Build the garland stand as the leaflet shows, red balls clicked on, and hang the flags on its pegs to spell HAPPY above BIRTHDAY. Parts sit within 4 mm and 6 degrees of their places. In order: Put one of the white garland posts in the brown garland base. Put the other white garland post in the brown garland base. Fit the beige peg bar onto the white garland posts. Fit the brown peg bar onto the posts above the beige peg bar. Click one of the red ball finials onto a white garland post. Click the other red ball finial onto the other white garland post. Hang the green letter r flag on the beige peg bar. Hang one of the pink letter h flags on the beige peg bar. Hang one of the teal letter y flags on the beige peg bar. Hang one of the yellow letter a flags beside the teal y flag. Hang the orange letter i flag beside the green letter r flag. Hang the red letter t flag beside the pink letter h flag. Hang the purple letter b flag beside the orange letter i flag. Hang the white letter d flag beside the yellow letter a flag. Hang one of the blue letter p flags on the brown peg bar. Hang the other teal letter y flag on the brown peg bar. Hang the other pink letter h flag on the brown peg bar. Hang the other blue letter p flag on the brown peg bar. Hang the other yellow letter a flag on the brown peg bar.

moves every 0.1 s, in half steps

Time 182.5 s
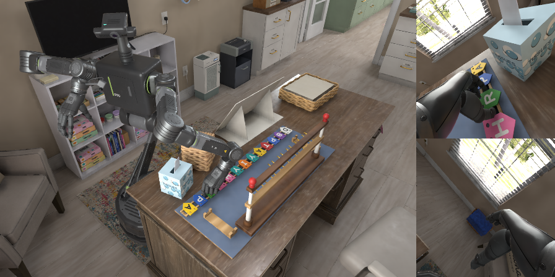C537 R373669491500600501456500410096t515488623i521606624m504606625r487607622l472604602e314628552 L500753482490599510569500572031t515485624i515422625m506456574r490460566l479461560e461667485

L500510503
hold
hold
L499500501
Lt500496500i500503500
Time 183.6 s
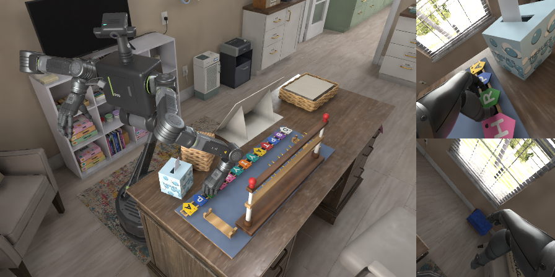C537 R373669491500600501456500410096t515488623i521606624m504606625r487607622l472604602e314628552 L500754482490599510569500572026t515482624i515425626m506456572r490460564l479461558e462668485

L500480503499500499500t501484497i501516497m500500497r500500497l501499497
L507462507497500497500m500500497r500500497
L536450517488500489500m500500497r500500497l500500498
L566450528481500480500m500500497r500500497l500500498
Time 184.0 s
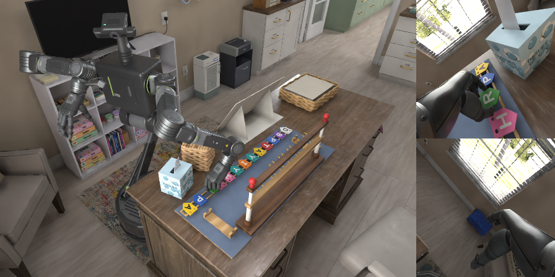C537 R373669491500600501456500410096t515488623i521606624m504606625r487607622l472604602e314628552 L503747483493600506569500572025t515481624i515426626m506456569r490460561l479460555e462664485

L594460540473500473500
L608470545469500469500m500500497r500499497l500499498
L614476545468500467500e582480524
L611478545467500465500m500500497l500499498e588476532
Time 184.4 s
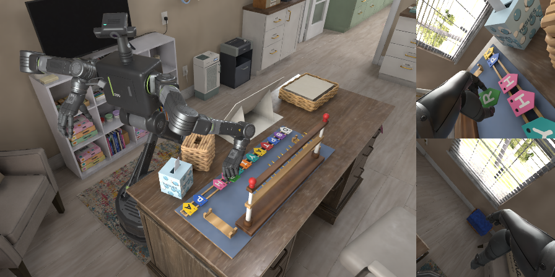C537 R373669491500600501456500410096t515488623i521606624m504606625r487607622l472604602e314628552 L529739491518597482569501572025t515481624i514426626m506456565r490459557l479459552e476661488

L612480546467500465500m500499498r499499499e586488536
L612478546467500465500e587506542
L612478546467500465500
L611480545467500465500m500499499r500499499l500499499
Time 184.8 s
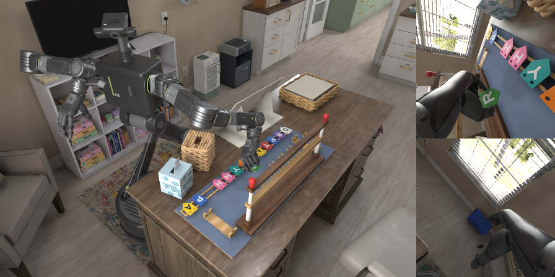C537 R373669491500600501456500410096t515488623i521606624m504606625r487607622l472604602e314628552 L554734500541582460569500572026t515481624i514426625m506455563r490458557l478459551e494661497

L612480544467498465500
L612482544467498465500
L609482544467500465500
L604484541470500467500
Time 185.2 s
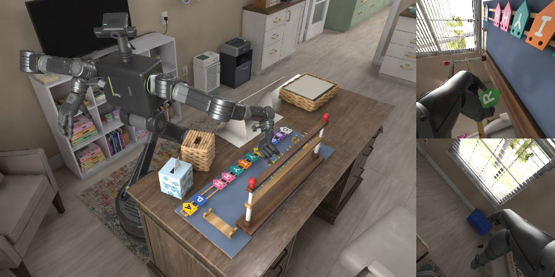C537 R373668491500600500456500410096t515488623i521606624m504606625r487607622l472604602e314628552 L579729508559558444569500572026t515481624i514426626m506455563r490458556l478458551e512663512

L586486533475500474500
L566488523479500478500
L547492516485500484500
L536494511490498488500
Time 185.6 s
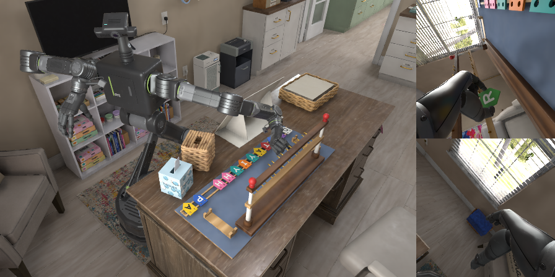C537 R373668491500600500456500410096t515488623i521606624m504606625r487607622l472604602e314628552 L593726513565542437569500572026t515481624i514426625m506455563r490458556l478458551e522667526

L519496506493498493500
hold
hold
hold
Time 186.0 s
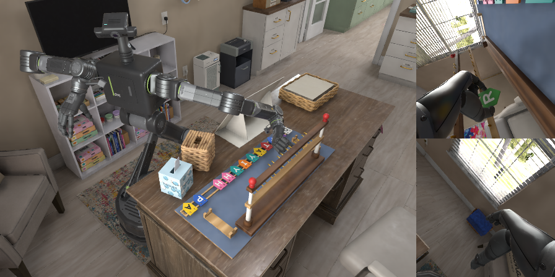C537 R373668491500600500456500410096t515488623i521606624m504606625r487607622l472604602e314628552 L595725513567539436569501572026t515481624i514426625m506455563r490458556l478458551e524667529

hold
hold
L497504497
hold
hold
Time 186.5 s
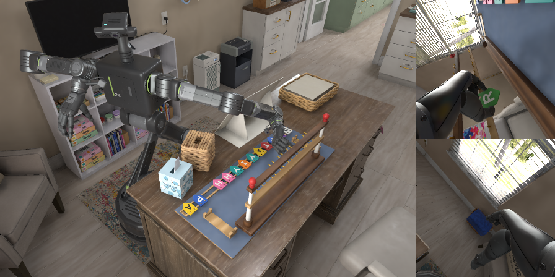C537 R373668491500600500456500410096t515488623i521606624m504606625r487607622l472604602e314628552 L594726513567539436569501573026t515481624i514426625m506455563r490458556l478458551e523667529

hold
L501502496501502499500t500486498i502515497r500499500
L504504493503504500500
L507504490i502514498
L507504490t501486498i502513498
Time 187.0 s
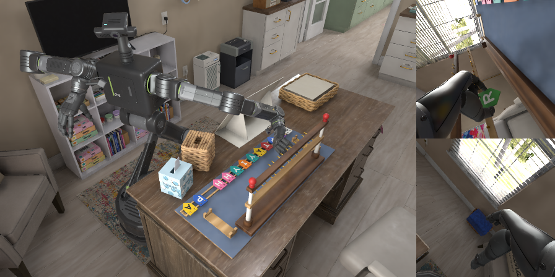C537 R373668491500600500456500410096t515488623i521606624m504606625r487607622l472604602e314628552 L595726512566540436570500571027t514482624i515426625m506455563r490457556l478458551e524668530

L507504490t501487498
L508502488
L508502488
L509504490
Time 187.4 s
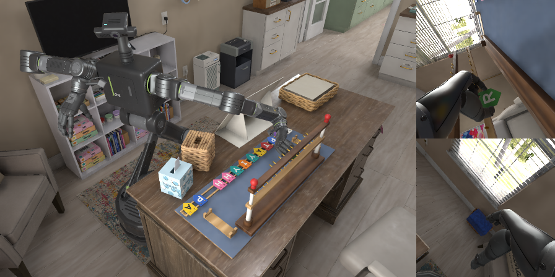C537 R373668491500600500456500410096t515488623i521606624m504606625r487607622l472604602e314628552 L598727510565540436570500571027t514481624i515426626m506455563r490457556l478458551e524668531

L508504491
L507504493
hold
hold
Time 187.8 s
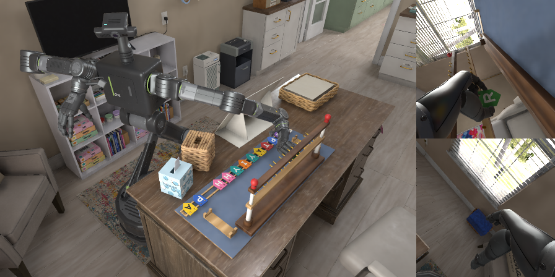C537 R373668491500600500456500410096t515488623i521606624m504606625r487607622l472604602e314628552 L599727508566540436570500571027t514481624i515426626m506455563r490457556l478458551e525669532

hold
L494500500
L490500505
L489498506501500501500
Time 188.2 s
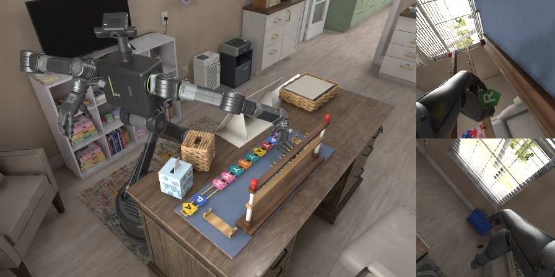C537 R373668491500600500456500410096t515488623i521606624m504606625r487607622l472604602e314628552 L599727509565540436570500571027t514481624i515426626m506455563r490457556l478458551e525668531

L490498507504500504500
L492498506507500510500
L493496505510502512500
L493494505513502518500
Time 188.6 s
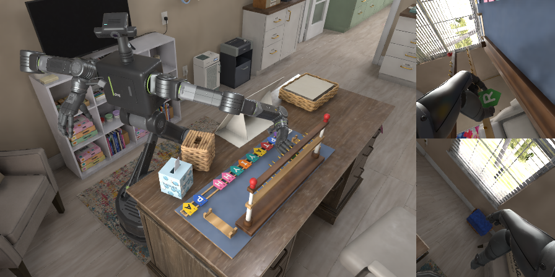C537 R373668491500600500456500410096t515488623i521606624m504606625r487607622l472604602e314628552 L597727510563545437570500571027t514481624i515426626m506455563r490457556l478458551e524668530

L493492505518502522500
L494492503516502521500t502487498i501513497
L493494502513502518500
L494498503509500511500
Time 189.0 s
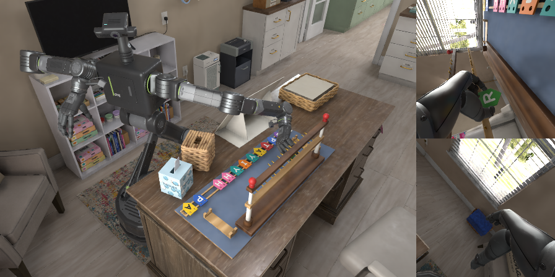C537 R373668491500600500456500410096t515488623i521606624m504606625r487607622l472604602e314628552 L596726511554562443571503570027t515482624i515426625m506455563r490457556l478458551e524667529

L496498502506500505500
L497500500503500503500
L497500500
hold
hold
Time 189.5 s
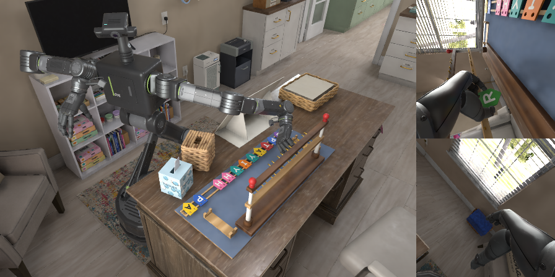C537 R373668491500600500456500410096t515488623i521606624m504606625r487607622l472604602e314628552 L596726512552565445571503570027t516482625i515426625m506455563r490457556l478458551e524667529

hold
L499502501497500492500
L500502500495500485500
L500502500495500487500
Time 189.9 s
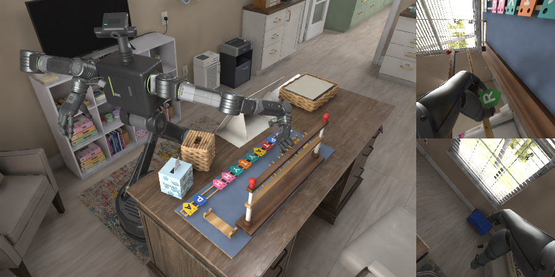C537 R373668491500600500456500410096t515488623i521606624m504606625r487607622l472604602e314628552 L596726512556561443571500570027t516482625i515426625m506455563r490457556l478458551e523667528

L499500499
L500500497
L501502496
L501502496
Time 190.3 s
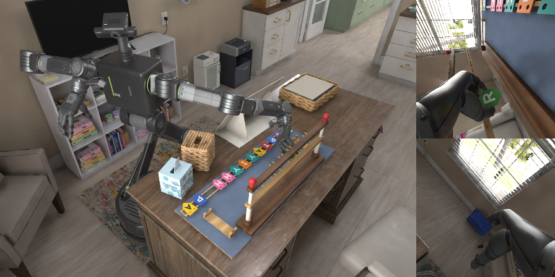C537 R373668491500600500456500410096t515488623i521606624m504606625r487607622l472604602e314628552 L597726511556560443571500570027t516482625i515426625m506455563r490457556l478458551e523667528

L501502496
L501502496
L503502497
hold
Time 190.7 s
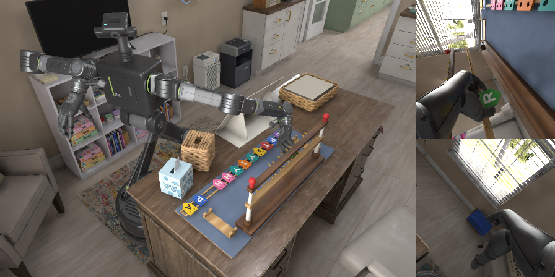C537 R373668491500600500456500410096t515488623i521606624m504606625r487607622l472604602e314628552 L597726510556560443571500570027t516482625i515426625m506455563r490457556l478458551e524667529

hold
hold
L501502496
L504502493t500487498
L507502493
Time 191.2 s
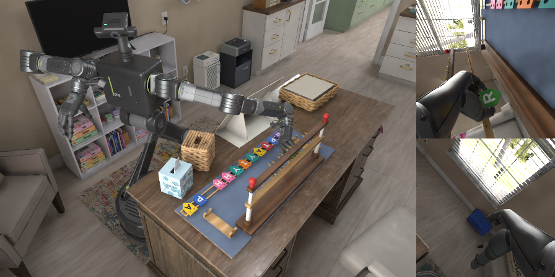C537 R373668491500600500456500410096t515488623i521606624m504606625r487607622l472604602e314628552 L598726510556560443571500570027t516482625i515426625m506455563r490457556l478458551e524667530

L507502493
L504504493
L503504494
hold
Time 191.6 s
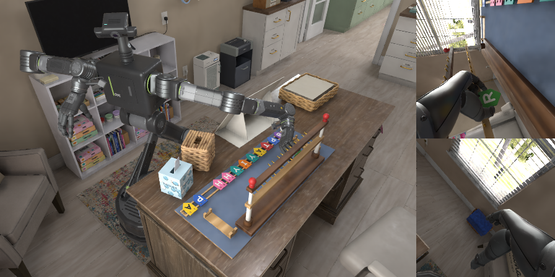C537 R373668491500600500456500410096t515488623i521606624m504606625r487607622l472604602e314628552 L600727508556560443571500570027t515482625i515426625m506455563r490457556l478458551e525668531

hold
L499502499
hold
hold
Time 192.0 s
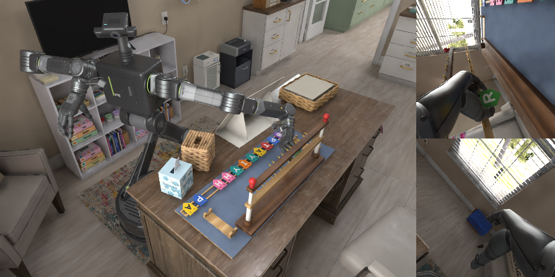C537 R373668491500600500456500410096t515488623i521606624m504606625r487607622l472604602e314628552 L600727508556560443571500570027t515482624i515426625m506455563r490457556l478458551e525668531

Lt500490499i501509499
Lt500497500i500503500
Lt500501500i500499500
Lt500501500i500499500
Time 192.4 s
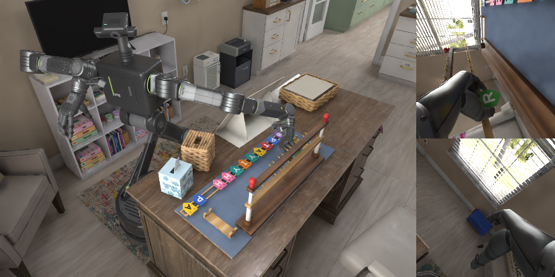C537 R373668491500600500456500410096t515488623i521606624m504606625r487607622l472604602e314628552 L600727508556560443571500570028t514483625i514425625m506455563r490457556l478458551e525668531

Lt500502500i500498500
Lt500502500i500498500
hold
Lm500501503r500502502l500502502
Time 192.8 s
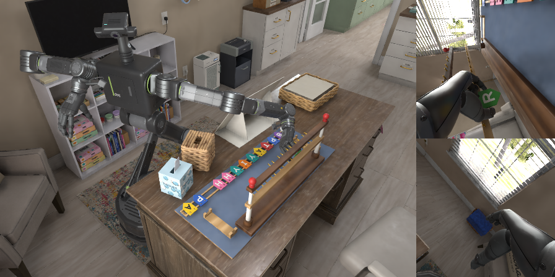C537 R373668491500600500456500410096t515488623i521606624m504606625r487607622l472604602e314628552 L600727508556560443571500570032t514485625i514422625m506455563r490457556l478458551e525668531

L496500502t501500500i501500500m500502507r500503504l500501503
L482500513501500501500i501500500m500502507r500502507l501503504
L464498524503500503500m500501507l501501505
L433504523510500509500m500500505r500500503
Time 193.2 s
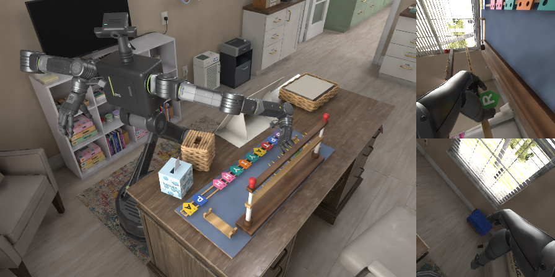C537 R374668491500600500456500410096t515488623i521606624m504606625r487607622l472604602e314628552 L597727511556561444571500570031t515485625i515422625m506457571r490460562l479461555e524667529

L407514512521500519500r500500502l500500503
L389522496530500530500r500500502e443490417
L381528485534500537500r500500502l500500502
L379534478538498541500m500500501r500500502
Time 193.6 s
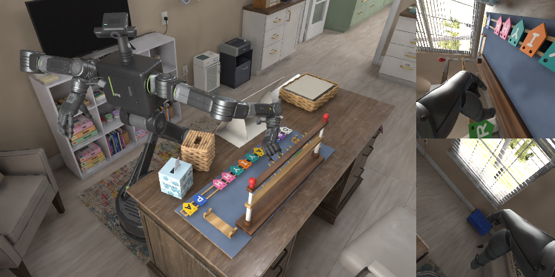C537 R373668491500600500456500410096t515488623i521606624m504606625r487607622l472604602e314628552 L575731512543579457571500570031t515485625i515422625m506457574r490460565l478461558e513665513

L379534478540498539500e434476433
L379534478540500539500
L379534478537500540500
L382536481537498540500
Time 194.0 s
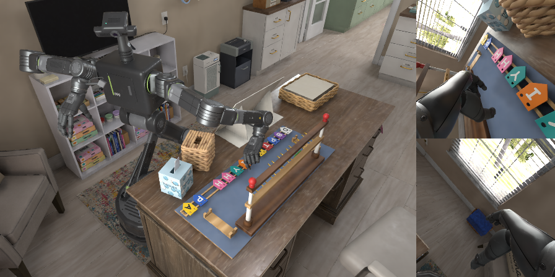C537 R373668491500600501456500410096t515488623i521606624m504606625r487607622l472604602e314628552 L549739509519597482570500571031t515485625i515422625m506457574r490460566l478460559e499662500

L386534479536500538500
L402530483532500533500
L423524486525500526500
L444518492518500519500
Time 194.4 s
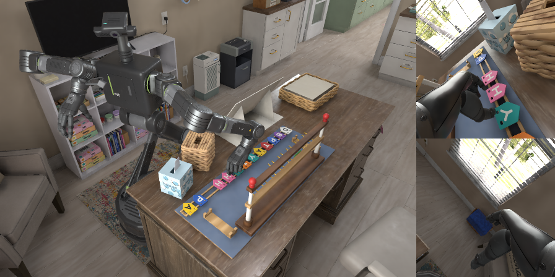C537 R373669491500600501456500410096t515488623i521606624m504606625r487607622l472604602e314628552 L527745506496600504570500572031t515485625i515422625m506457574r490460566l478460559e488662494

L463512496510500512500
L480508498506500505500
L492504500503500503500
hold
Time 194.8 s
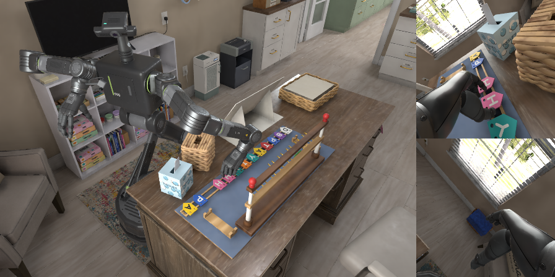C537 R373668491500600501456500410096t515488623i521606624m504606625r487607622l472604602e314628552 L522747505490599510570499572031t515485625i515422625m506457574r490460566l478460559e486663492

hold
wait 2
L501500501
hold
hold
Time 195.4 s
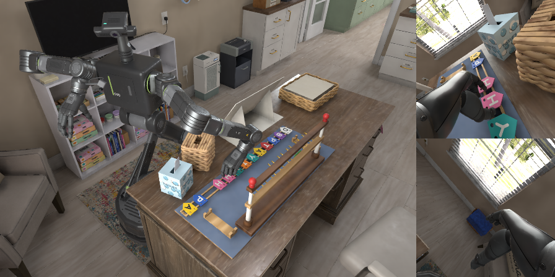C537 R373668491500600501456500410096t515488623i521606624m504606625r487607622l472604602e314628552 L522747505490599510570500572031t515485625i515422625m506457574r490460566l478460559e486663492

hold
L499512501
L497524503
L499530501e504514501
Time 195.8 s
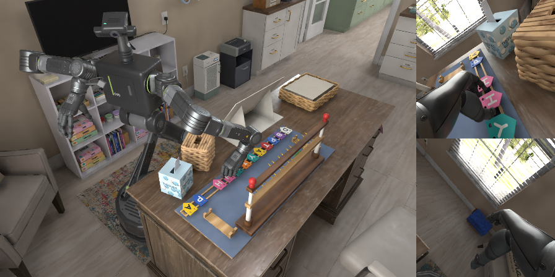C537 R373668491500600501456500410096t515488623i521606624m504606625r487607622l472604602e314628552 L522750505490599510570500572031t515485625i515422625m506457574r490460566l478460559e487664493

L499528501
L499522501
L499516501
L499510501
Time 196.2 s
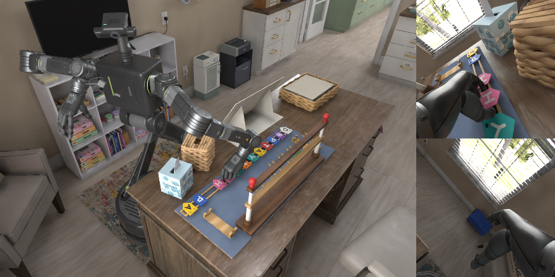C537 R373668491500600500456500410096t515488623i521606624m504606625r487607622l472604602e314628552 L522754505490599510570500572031t515485625i515422625m506457574r490460566l478460559e488667493

hold
L499502501
hold
Lt500497500i500503500
Lt500494500i500505500
Li500505500
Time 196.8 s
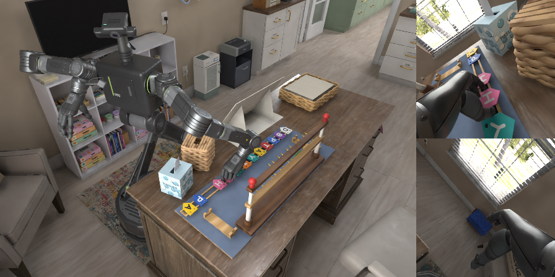C537 R373668491500600501456500410096t515488623i521606624m504606625r487607622l472604602e314628552 L522754505490599510570500572027t515482625i515424626m506457574r490460566l478460559e488667493

Lt500498500i500502500
Lt500495499i501506499m500500499r500500499l501500499
Lt500490498i501511498m500500497r500500497l501500497
L499498501499500499500t500488498i501512498
L501484501t501487498i501512498m500500497r500500497
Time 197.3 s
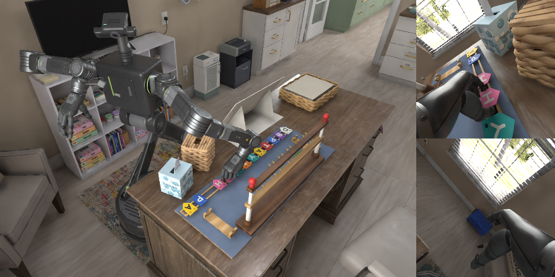C537 R373668491500600501456500410096t515488623i521606624m504606625r487607622l472604602e314628552 L522754505490599510570500572026t515482624i515425625m506457572r490460564l479460557e488667493

L506466500496500496500m500500497r500500497l500500498
L520450496488500486500m500500497l500500498
L538444491478500477500m500500497r500500497l500499498
L553454489469500469500
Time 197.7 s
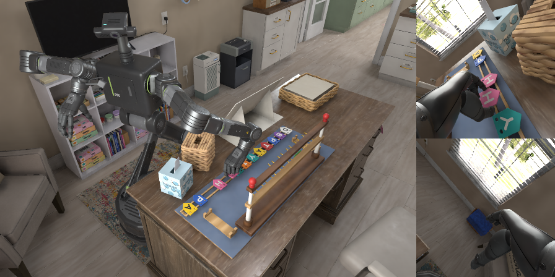C537 R373668491500600501456500410096t515488623i521606624m504606625r487607622l472604602e314628552 L527744504499600501570500572026t515481624i515425625m506457568r490460561l479460555e487662493

L563466488463500463500m500500497r500499497l500499498
L567474486463500460500
L567476486462500459500m500500497r500499498l500499498e517488511
L567476486462500459500e525496515
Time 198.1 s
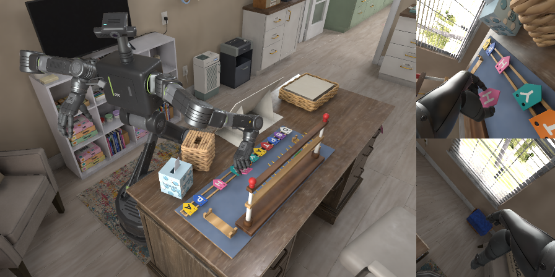C537 R373668491500600501456500410096t515488623i521606624m504606625r487607622l472604602e314628552 L542738500526593475570500572026t515481624i515425625m506457565r490459558l478459552e491658495

L567476486462500459500m500499498r499499498l500499498
L566476485462500459500
L567476483462500459500
L566478485463500460500
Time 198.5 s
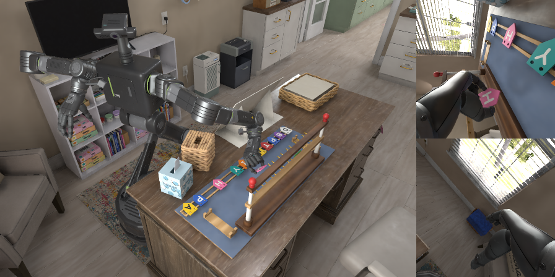C537 R373668491500600500456500410096t515488623i521606624m504606625r487607622l472604602e314629552 L558731495551571451569500572026t515481624i515425625m506456563r490458556l478458551e498657500

L560482485466500463500
L549486488470500470500
L539488490476500475500
L527490495484500482500e524496522
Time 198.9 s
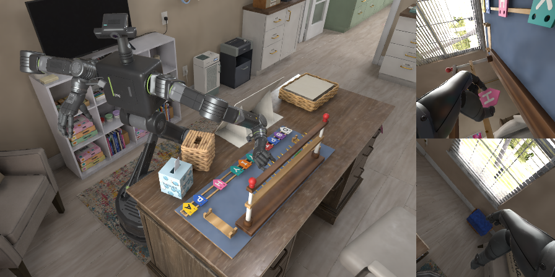C537 R373668491500600500456500410096t515488623i521606624m504606625r487607622l472604602e314629552 L569727492564547439569500572026t515481624i515425625m506456563r490458556l478458551e505659505

L518494495490500488500e518488519
L508498497493498493500
hold
hold
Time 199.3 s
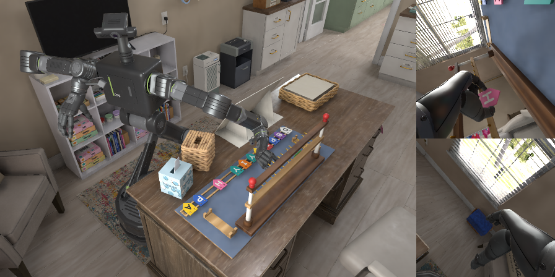C537 R373668491500600500456500410096t515488623i521606624m504606625r487607622l472604602e314628552 L572726491567539437569500572026t515481624i515425625m506456563r490458556l478458551e508657508

hold
L499500501
hold
L500502500500502500500
L501502496501502501500
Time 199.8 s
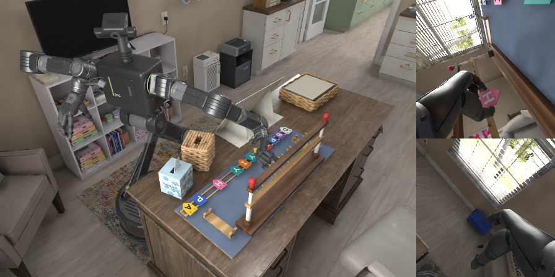C537 R373668491500600500456500410096t515488623i521606624m504606625r487607622l472604602e314628552 L572726491566539436569500572026t515481624i515425625m506456563r490458556l478458551e508658508

L504502493501502501500
L504502493
L504504496
L503502497
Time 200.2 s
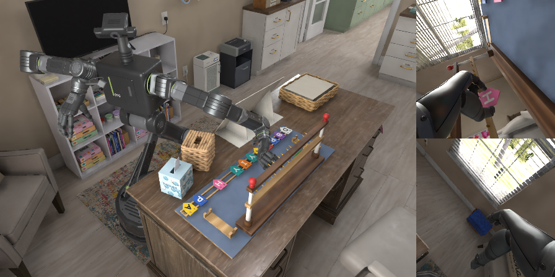C537 R373668491500600500456500410096t515488623i521606624m504606625r487607622l472604602e314628552 L574726489566540436570500572026t515481624i515425625m506456563r490458556l478458551e508658509

L503502497
L503502497
L503502497
L503502497
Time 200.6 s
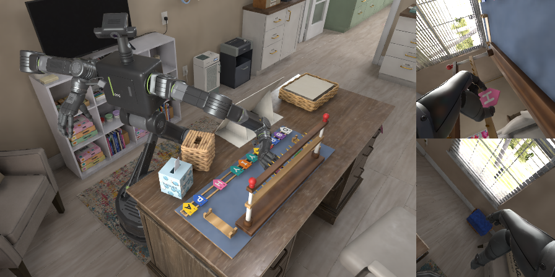C537 R373668491500600500456500410096t515488623i521606624m504606625r487607622l472604602e314628552 L575726488566540436570500572026t515481624i515425625m506456563r490458556l478458551e509658509

hold
L499502499
hold
hold
